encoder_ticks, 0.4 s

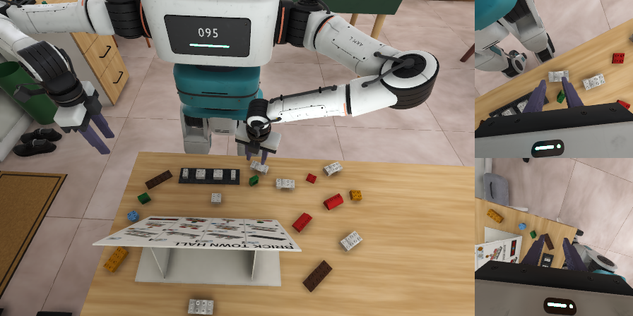R joints 100 77 -93 133 -84 93 -43, 319 -298 217, 0 0 -100, -99 -17 0, 48. L joints 99 34 -125 133 83 -64 -100, 245 148 76, -14 4 -99, 28 96 0, 41. Torso joints 359. Base. Camera 697 110 741, -56 -4 -83, -8 100 1
3185,2922,987,3566,1096,3105,1557,48,3171,2437,622,3566,2992,1318,913,41,359,0,0,2048

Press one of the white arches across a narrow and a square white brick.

3185,2921,987,3566,1096,3106,1558,48,3171,2459,592,3572,2973,1324,856,41,359,0,0,2048
